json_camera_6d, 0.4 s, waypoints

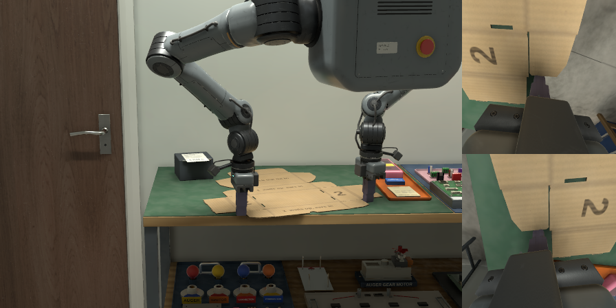R 423 135 2028, 0 96 27, -41 -25 88, 0. L 30 165 1907, -2 96 27, 17 27 -95, 0. Base. Camera 610, 0 -97 -23
{"right": {"position": [0.423, 0.135, 2.028], "rotation": [-0.912, 0.110, -0.394, -0.409, -0.252, 0.877], "gripper": 0.000}, "left": {"position": [0.030, 0.165, 1.907], "rotation": [0.985, -0.029, 0.173, 0.174, 0.266, -0.948], "gripper": 0.000}, "base": [0.000, 0.000, 0.000]}

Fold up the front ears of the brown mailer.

{"right": {"position": [0.419, 0.132, 2.019], "rotation": [-0.968, 0.038, -0.249, -0.238, -0.456, 0.857], "gripper": 0.000}, "left": {"position": [0.036, 0.161, 1.903], "rotation": [0.942, -0.099, 0.322, 0.331, 0.450, -0.830], "gripper": 0.000}, "base": [0.000, 0.000, 0.000]}
